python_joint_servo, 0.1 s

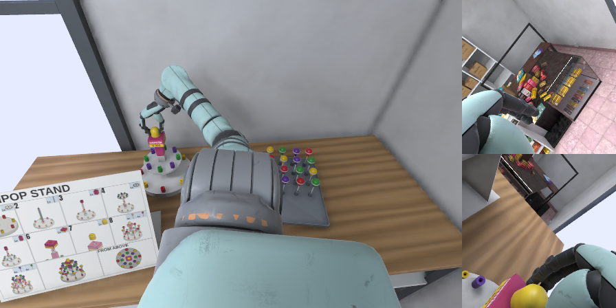R joints 1 54 44 68 99 -102 -21, 317 -681 233, 2 -1 -100, 98 18 2, 23, tips 12 20 105, 20 56 105, 5 56 105. L joints 105 90 -62 108 131 -108 80, 416 291 606, 0 0 -100, -100 0 0, 81, tips 13 10 103, 18 -89 104, 3 -90 105. Torso joints 431. Base. Head -85 44. Camera 1 -84 719, 6 -72 -69, -100 -9 0
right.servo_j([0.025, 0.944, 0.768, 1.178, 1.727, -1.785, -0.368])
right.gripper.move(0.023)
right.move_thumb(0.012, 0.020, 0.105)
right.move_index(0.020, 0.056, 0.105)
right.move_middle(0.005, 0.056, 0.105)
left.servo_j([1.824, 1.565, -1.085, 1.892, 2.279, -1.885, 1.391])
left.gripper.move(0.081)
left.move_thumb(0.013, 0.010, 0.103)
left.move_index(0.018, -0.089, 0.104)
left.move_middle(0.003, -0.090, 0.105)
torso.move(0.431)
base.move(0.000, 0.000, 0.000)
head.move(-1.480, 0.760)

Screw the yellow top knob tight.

right.servo_j([-0.060, 0.867, 0.772, 1.413, 1.444, -1.621, 0.060])
right.gripper.move(0.008)
right.move_thumb(0.014, 0.033, 0.102)
right.move_index(0.019, 0.050, 0.103)
right.move_middle(0.005, 0.048, 0.102)
left.servo_j([1.828, 1.564, -1.085, 1.888, 2.282, -1.889, 1.391])
torso.move(0.430)
